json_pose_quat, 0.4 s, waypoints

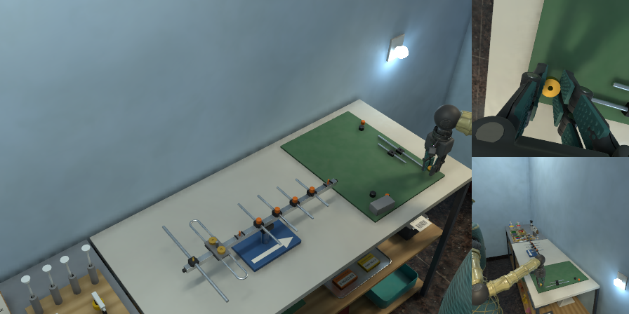R 512 -616 850, 0 0 -100, 98 -19 0, 20. Base. Camera 51 966 2231, 50 -55 -67, -74 -67 0
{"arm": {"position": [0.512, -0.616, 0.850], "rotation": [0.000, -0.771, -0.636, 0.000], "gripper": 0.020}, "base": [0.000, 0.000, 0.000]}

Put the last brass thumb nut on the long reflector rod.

{"arm": {"position": [0.554, -0.487, 0.888], "rotation": [-0.001, -0.668, -0.744, -0.001], "gripper": 0.000}}
